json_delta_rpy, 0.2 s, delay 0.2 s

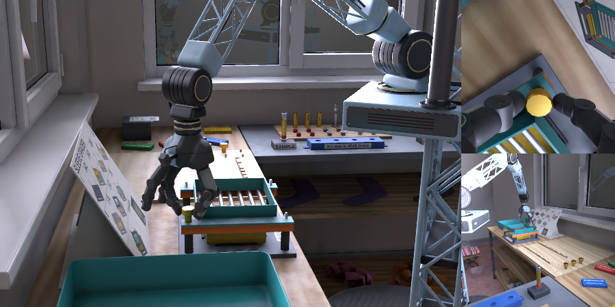R 413 658 121, 0 0 -100, 99 -14 0, 29, tips 0 -27 175, 30 96 175, 0 26 178, -30 96 175. Base. Camera -197 1828 627, 38 -88 -28, -92 -40 0

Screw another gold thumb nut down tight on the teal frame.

{"arm": {"grip": 0.26, "thumb": {"thumb_x": 0.0, "thumb_y": 1.3, "thumb_z": 0.2}, "index": {"index_x": 0.0, "index_y": 7.8, "index_z": -6.4}, "ring": {"ring_x": 0.0, "ring_y": 5.4, "ring_z": -3.5}}}
